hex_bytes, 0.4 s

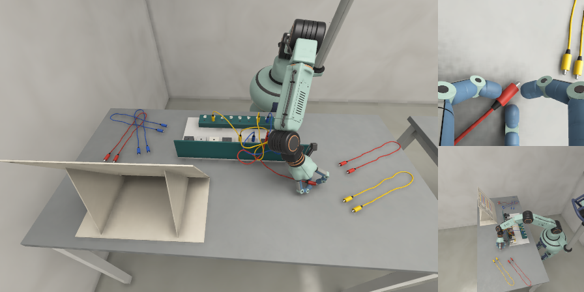R 339 678 414, 58 81 -11, 16 -24 -96, 26, tips 0 -21 132, 18 11 132, -17 11 132. Base. Camera 688, -2 74 67, 100 2 0

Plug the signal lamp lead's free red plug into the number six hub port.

7E47F282B800800800CFC8008008008008008007F17F980D800800800
